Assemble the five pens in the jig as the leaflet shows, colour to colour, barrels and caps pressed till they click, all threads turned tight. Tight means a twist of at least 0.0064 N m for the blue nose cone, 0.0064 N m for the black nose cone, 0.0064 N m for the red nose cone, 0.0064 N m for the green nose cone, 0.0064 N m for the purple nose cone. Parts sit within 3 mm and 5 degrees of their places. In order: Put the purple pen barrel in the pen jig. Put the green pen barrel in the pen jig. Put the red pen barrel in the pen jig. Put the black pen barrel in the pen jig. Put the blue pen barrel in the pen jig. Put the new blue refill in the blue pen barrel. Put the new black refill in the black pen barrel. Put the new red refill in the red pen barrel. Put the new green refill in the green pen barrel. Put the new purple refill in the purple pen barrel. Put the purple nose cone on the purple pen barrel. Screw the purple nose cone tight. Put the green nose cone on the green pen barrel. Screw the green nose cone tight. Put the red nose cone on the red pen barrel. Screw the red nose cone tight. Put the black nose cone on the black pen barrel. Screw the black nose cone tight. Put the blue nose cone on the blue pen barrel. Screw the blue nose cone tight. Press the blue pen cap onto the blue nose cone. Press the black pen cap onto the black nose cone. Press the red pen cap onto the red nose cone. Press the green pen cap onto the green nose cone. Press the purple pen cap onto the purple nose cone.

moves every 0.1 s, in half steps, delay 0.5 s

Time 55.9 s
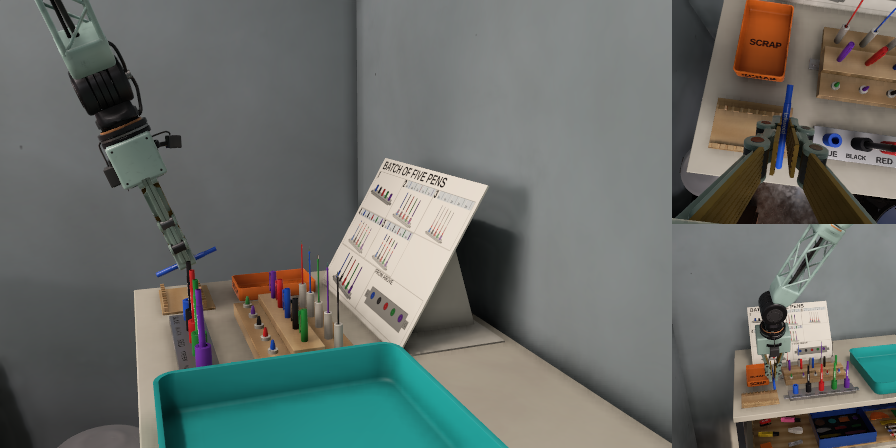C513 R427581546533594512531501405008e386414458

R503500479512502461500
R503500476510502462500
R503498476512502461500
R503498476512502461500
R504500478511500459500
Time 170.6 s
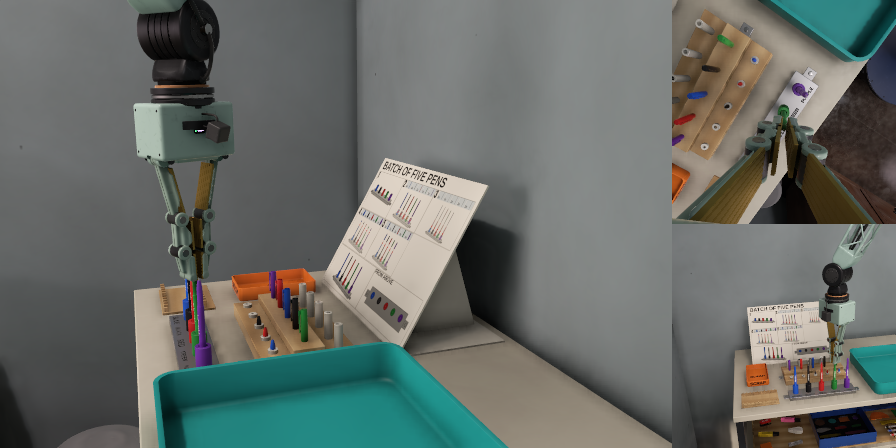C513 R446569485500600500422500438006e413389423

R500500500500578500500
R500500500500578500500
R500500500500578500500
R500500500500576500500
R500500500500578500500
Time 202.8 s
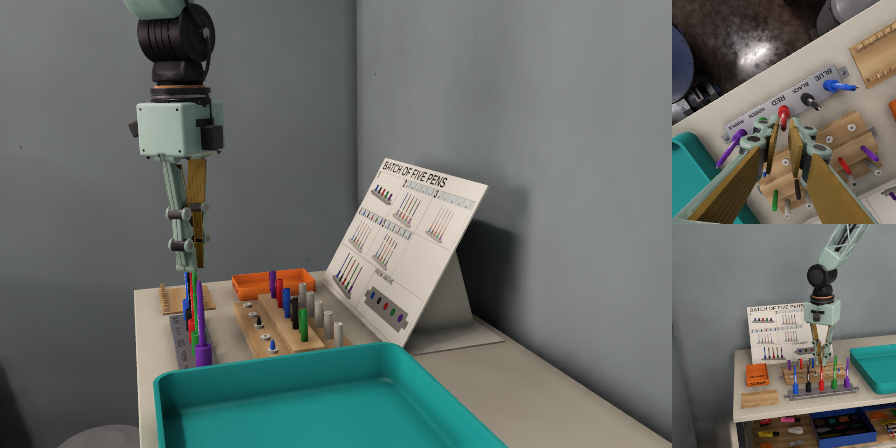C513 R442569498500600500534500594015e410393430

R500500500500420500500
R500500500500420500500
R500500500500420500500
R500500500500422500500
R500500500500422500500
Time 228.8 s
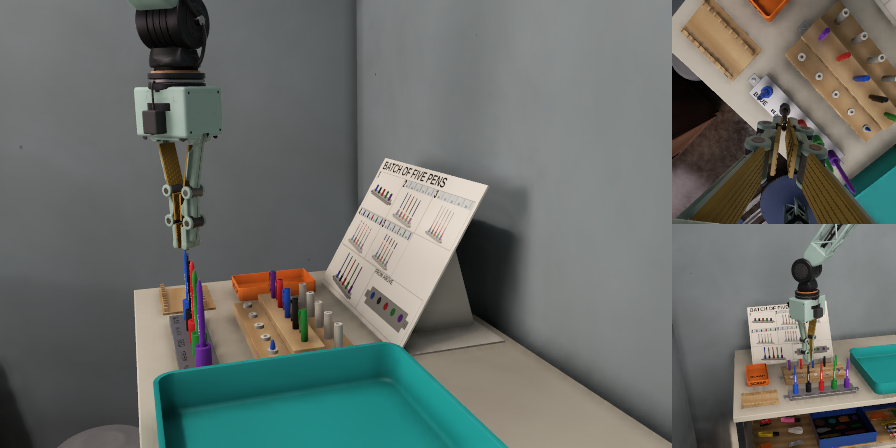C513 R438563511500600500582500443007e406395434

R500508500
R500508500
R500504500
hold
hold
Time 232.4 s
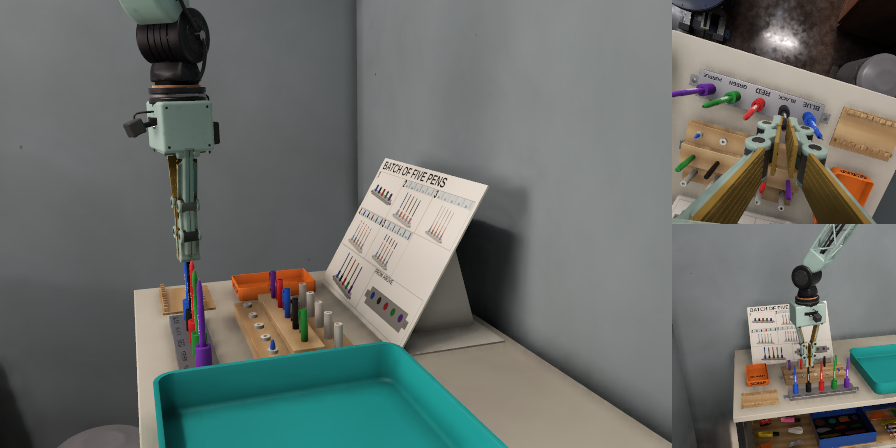C513 R438569511500600500463500593007e407398437

R500502500500578500500
R500502500500576500500
R500502500500578500500
R500502500500578500500
R498502501500578500500
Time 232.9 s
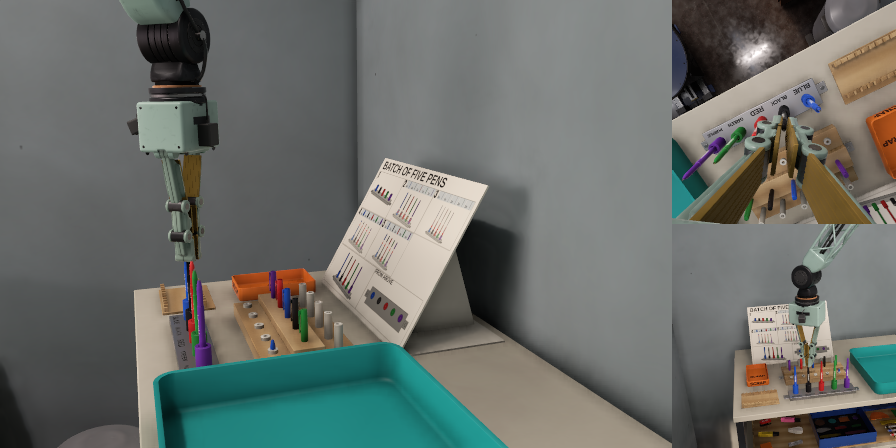C513 R438569512500600500536500593007e407398437

R500502500500578500500
R500502500500572500500
R500502500500552500500
R500502500500532500500
R500502500500518500500
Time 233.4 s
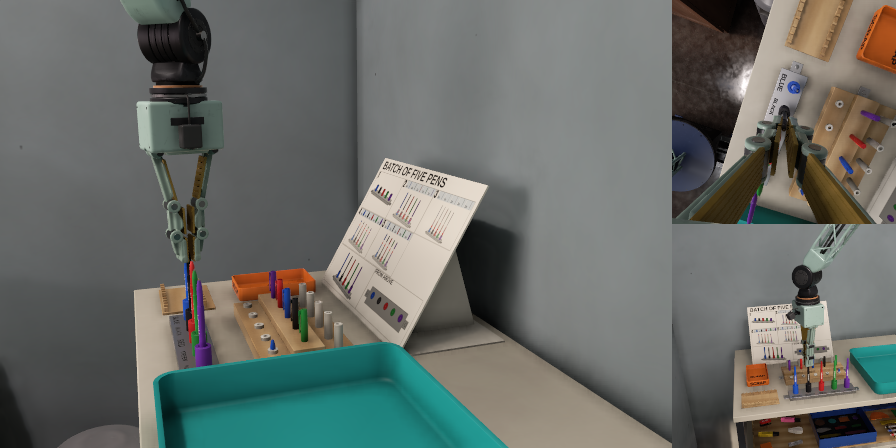C513 R438569511500600500587500550007e407398437

R500502500500508500508
hold
hold
hold
R500498500500490500500
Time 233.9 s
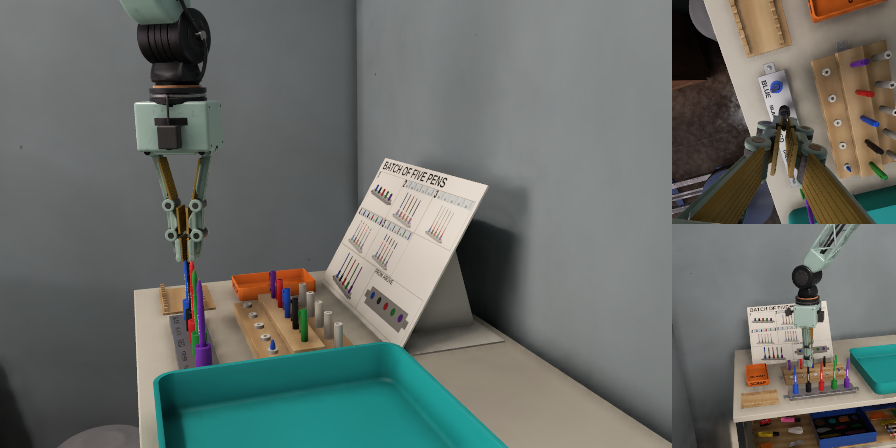C513 R438569511500600500599500487007e407398437

R500498500500460500500
R500500500500432500500
R500500500500422500500
R500500500500422500500
R500500500500422500500
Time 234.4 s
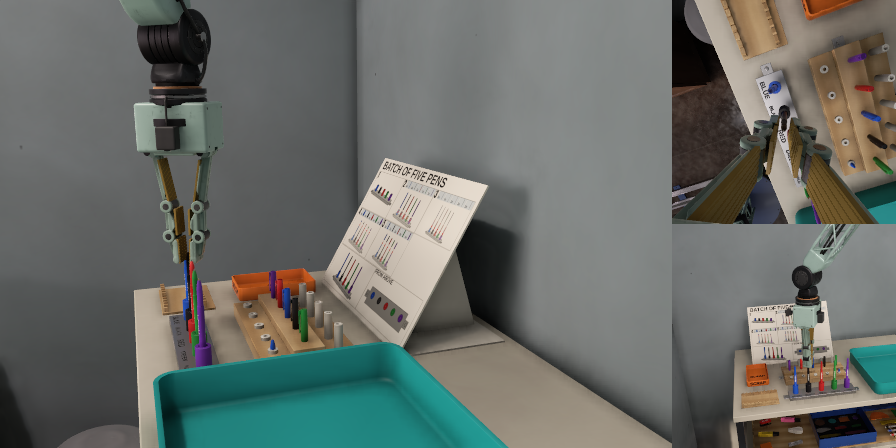C513 R438569511500600500599500483015e407398437

R500500500500420500500
R500500500500420500500
R500500500500420500500
R500500500500418500500
R500500500500418500500
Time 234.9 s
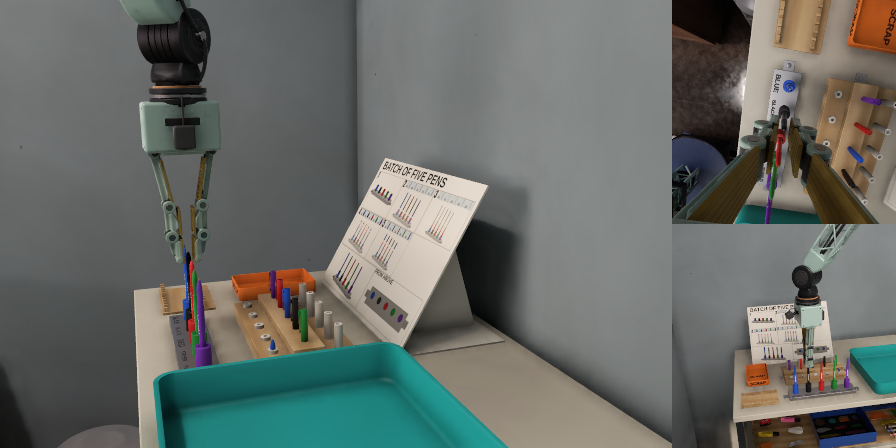C513 R438569511500600500591500541015e407398437

R500500500500420500500
R500500500500420500500
R500500500500418500500
R500500500500418500500
R500500500500420500500
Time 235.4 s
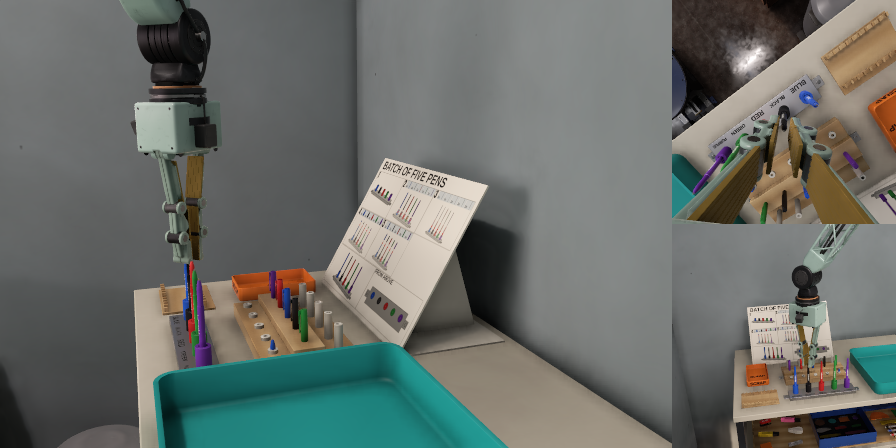C513 R438569511500600500536500593015e407398437

R500500500500420500500
R500498500500420500500
R500500500500420500500
R500500500500420500500
R500500500500422500500
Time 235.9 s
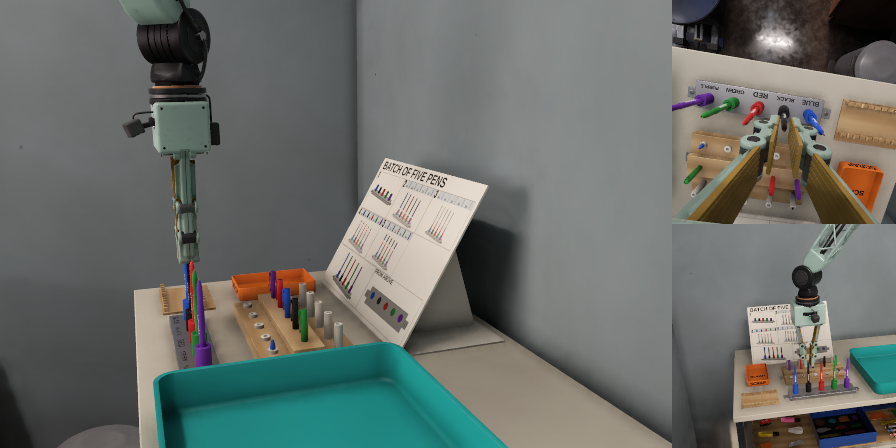C513 R438569511500600500460500592015e407398437

R500500500500422500500
R500500500500422500500
R500500500500422500500
R500500500500422500500
R500500500500422500500
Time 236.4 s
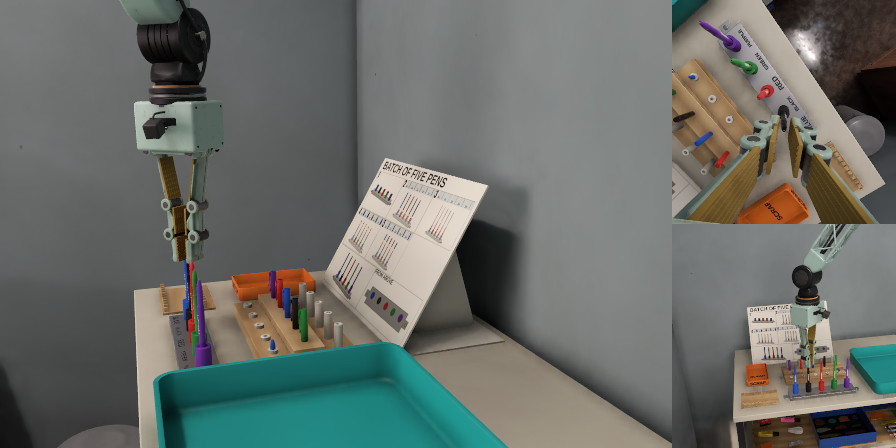C513 R438569511500600500407500537015e407398437

R500500500500422500500
R500500500500424500500
R500500500500422500500
R500500500500422500500
R500500500500422500500
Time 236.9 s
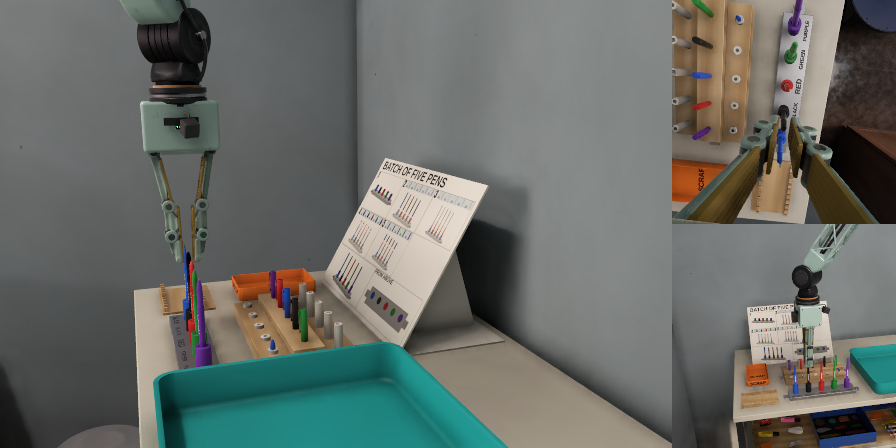C513 R438569511500600500404500471015e407398437

R500500500500422500500
R500500500500422500500
R500498500500426500500
R500500500500442500500
R500500500500462500500
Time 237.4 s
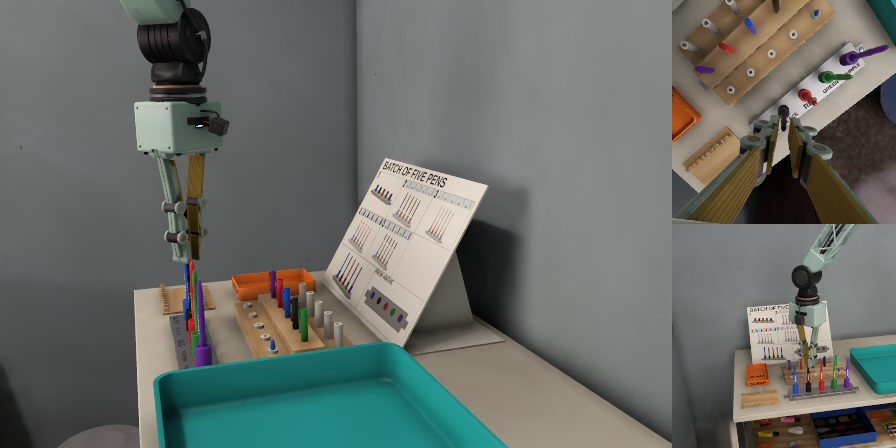C513 R438569511500600500457500410015e407398437

R500500500500478500500
R500500500500490500500
R500500500500496500500
hold
hold
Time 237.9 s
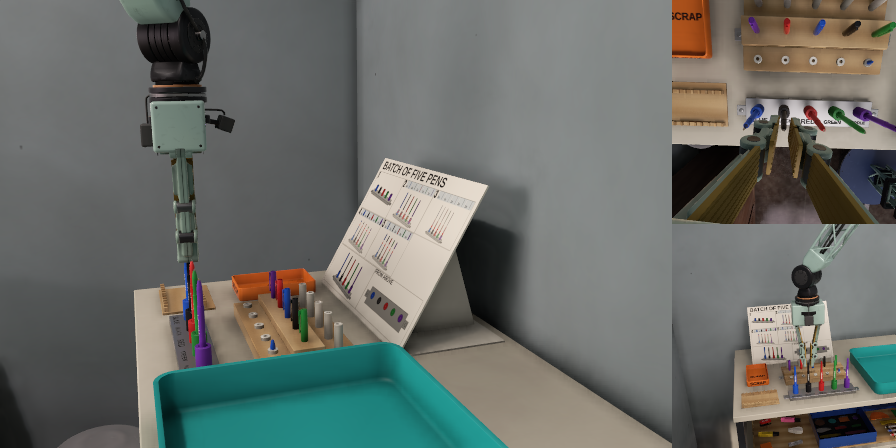C513 R438569511500600500524500403015e407398437

R500500500500500500492
hold
hold
hold
hold
hold
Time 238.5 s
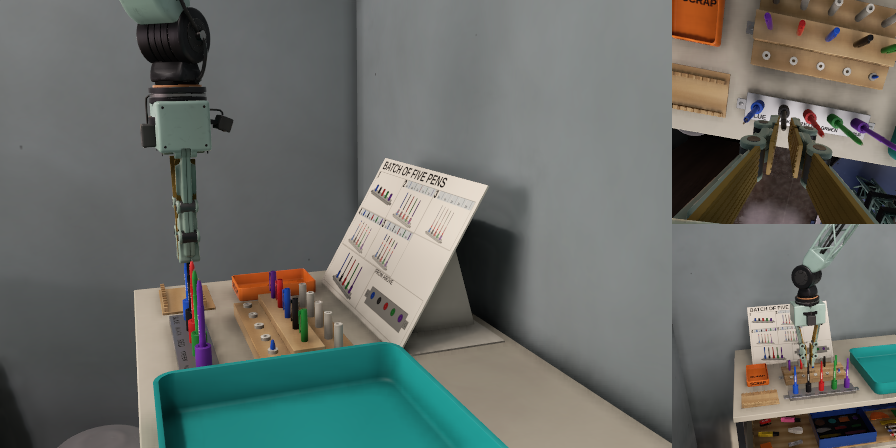C513 R438569511500600500535500406015e407398437

R500500500500534500500
R500500500500568500500
R500500500500578500500
R500500500502578499500
R500500500502578499500
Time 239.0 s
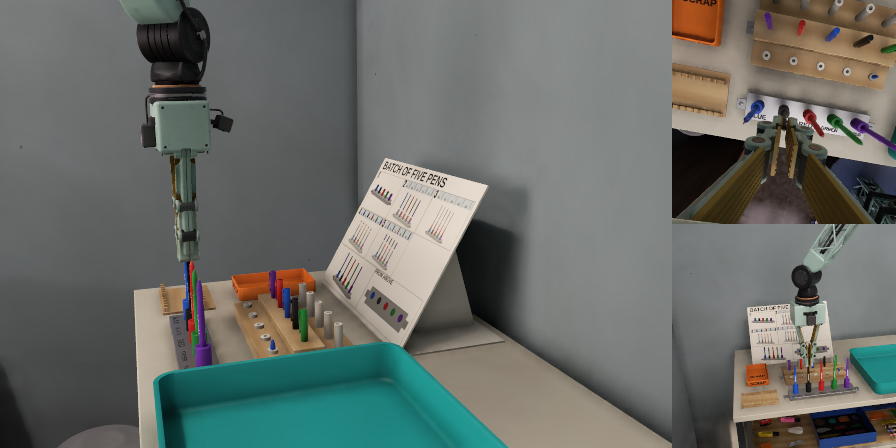C513 R438569511500600500535500406007e407398437

R500500500500578500500
R500500500500578500500
R500500500500578500500
R500500500500578500500
R500500500500578500500
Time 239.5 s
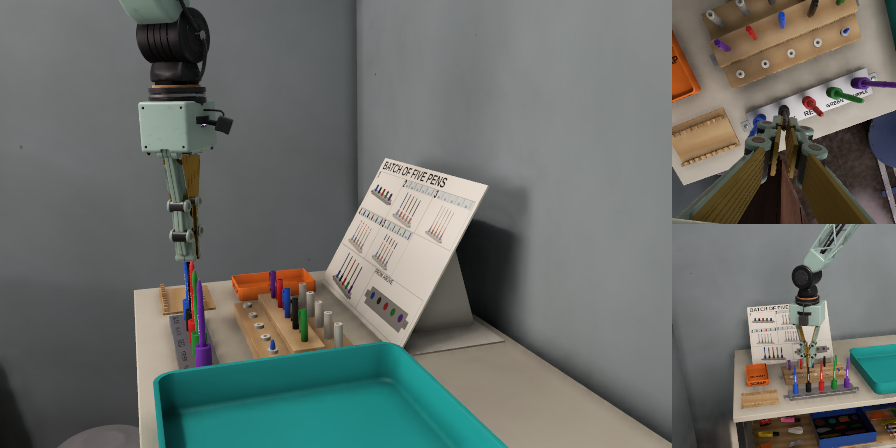C513 R438569511500600500473500404007e407398437

R500500500500578500500
R500500500500578500500
R500500500500578500500
R500500500500578500500
R500500500500578500500
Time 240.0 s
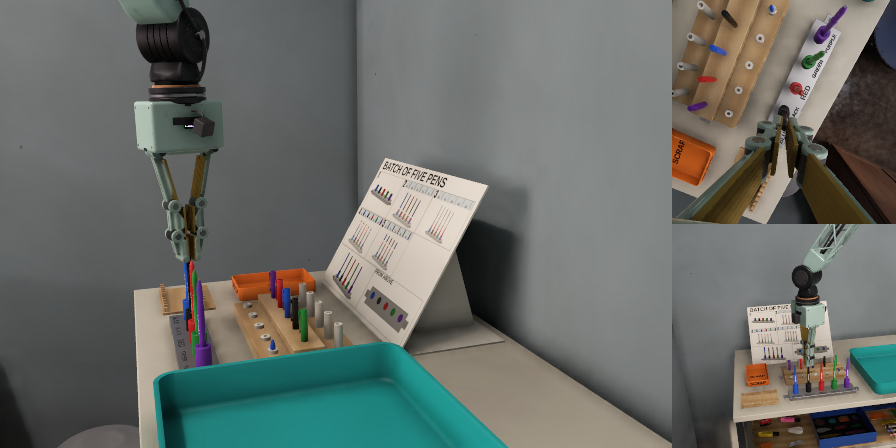C513 R438569511500600500419500442007e407398437

R500500500500578500500
R500500500500578500500
R500500500500578500500
R500500500500578500500
R500500500500580500500
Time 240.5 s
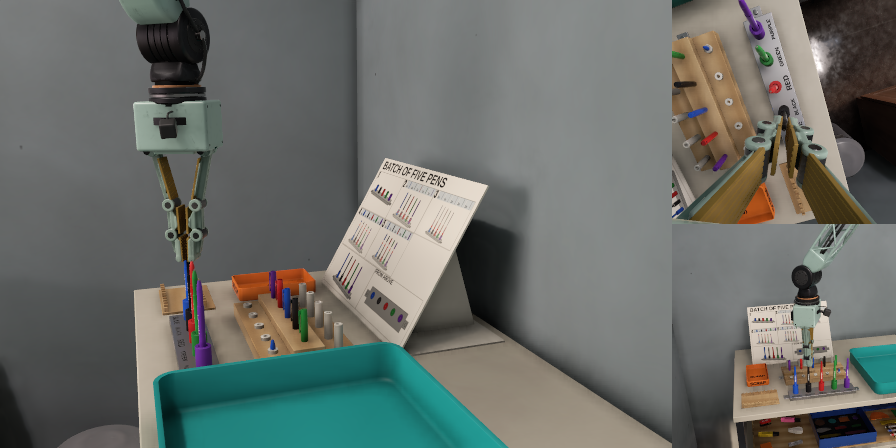C513 R438569511500600500402500521007e407398437

R500500500500580500500
R498500501500580500500
R498500501500582500500
R500500500500582500500
R500500500500580500500
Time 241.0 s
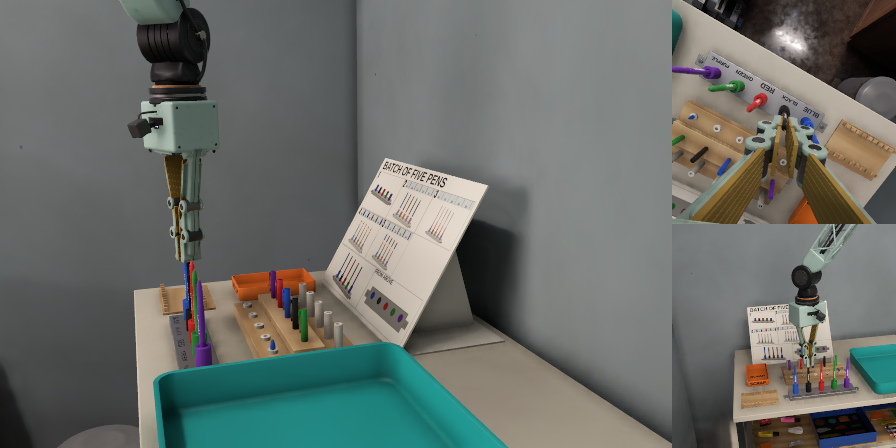C513 R438569511500600500437500578007e407398437

R500500500500580500500
R500500500500580500500
R500500500500580500500
R500500500500580500500
R500500500502580499500
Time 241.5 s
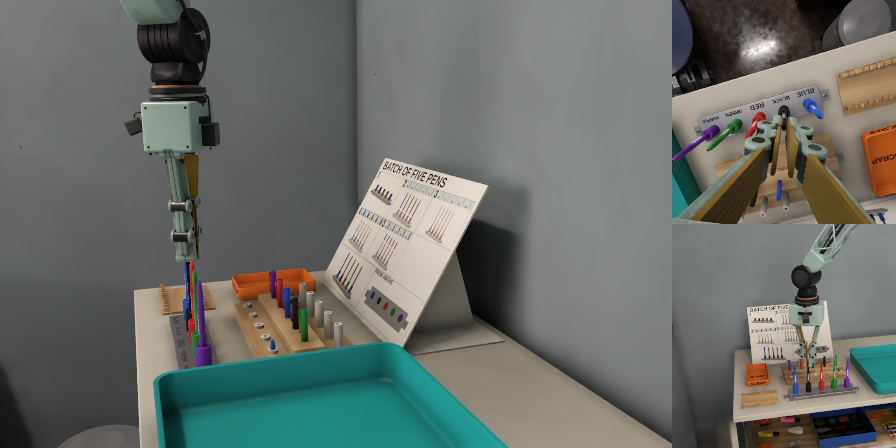C513 R438569511500600500518500598007e407398437

R500500500502578499500
R500500500500578500500
R500500500500578500500
R500500500500564500500
R500500500500544500500
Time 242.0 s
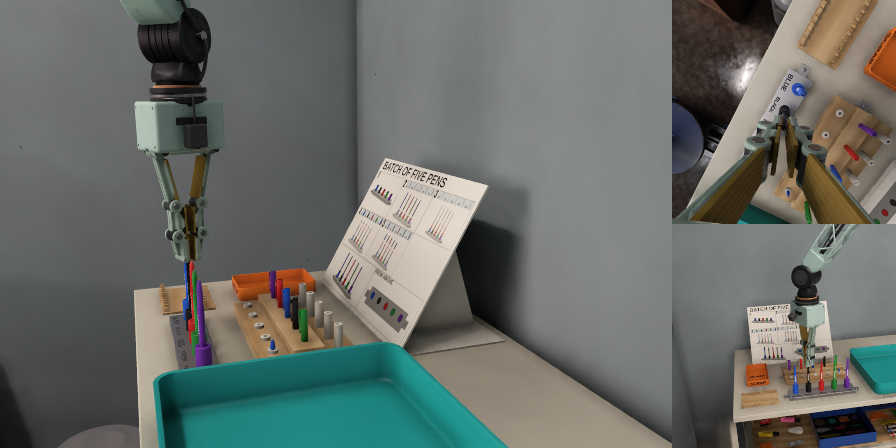C513 R438569512500600500582500557007e407398437

R500500500500526500500
R500500500500514500508
hold
hold
hold
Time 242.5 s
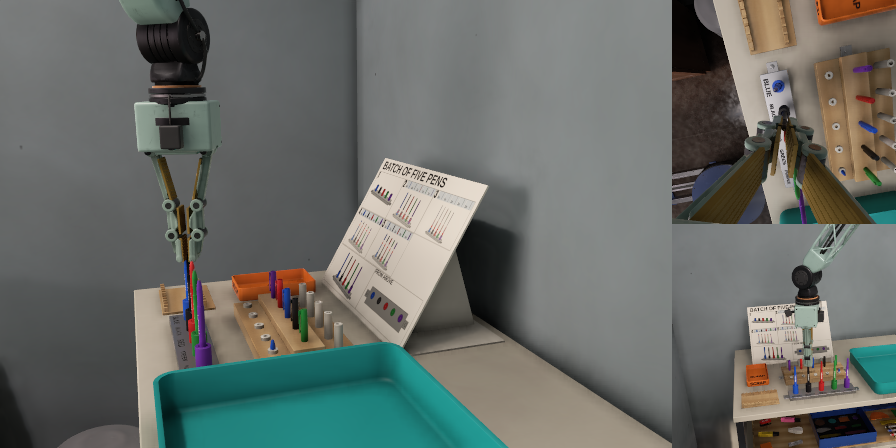C513 R438569511500600500600500493007e407398437

hold
R500500500500480500500
R500500500500448500500
R500500500500426500500
R500500500500420500500
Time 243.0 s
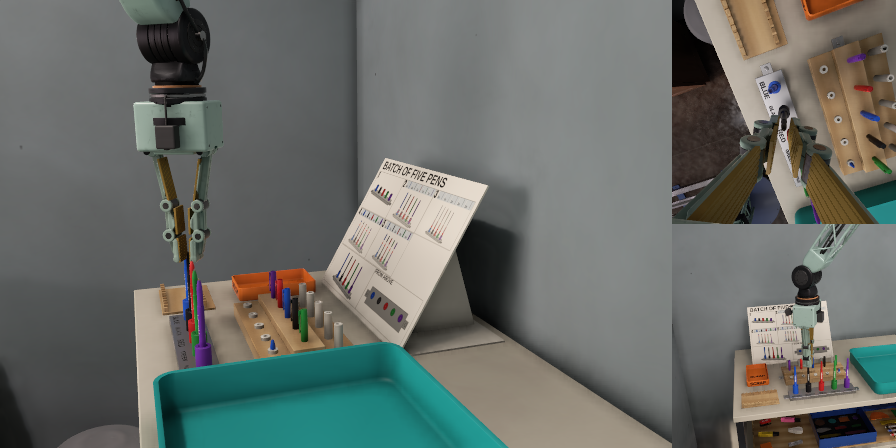C513 R438569511500600500599500484015e407398437

R500500500500422500500
R500500500500422500500
R500500500500420500500
R500500500500420500500
R500500500500420500500
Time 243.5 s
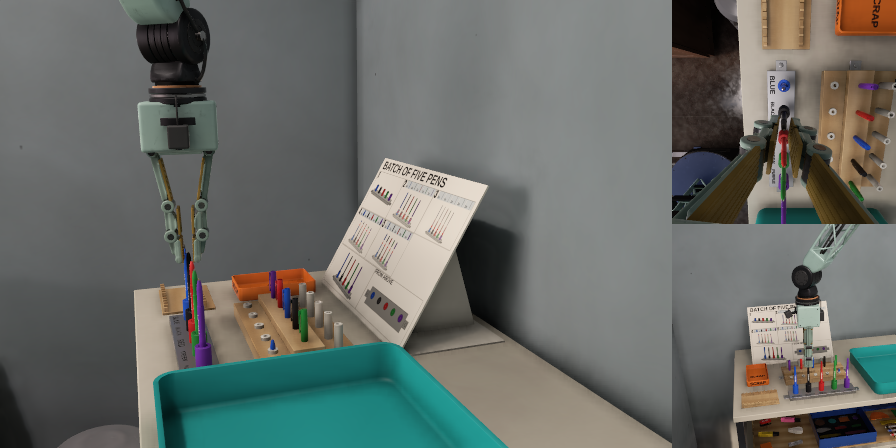C513 R438569511500600500597500525015e407398437

R500500500498418501500
R500500500498418501500
R500500500500420500500
R500500500500420500500
R500500500500418500500
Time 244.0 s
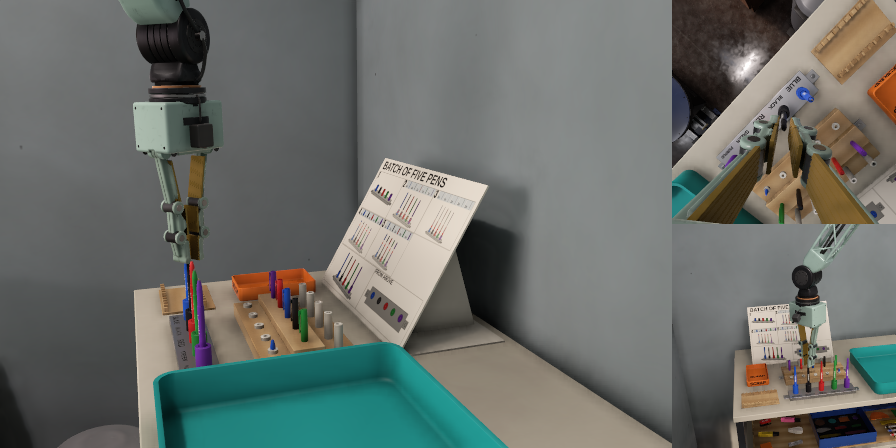C513 R438569511500600500552500585015e407398437

R500502500500418500500
R499500498500420500500
R500500500500420500500
R500500500500418500500
R500500500500420500500
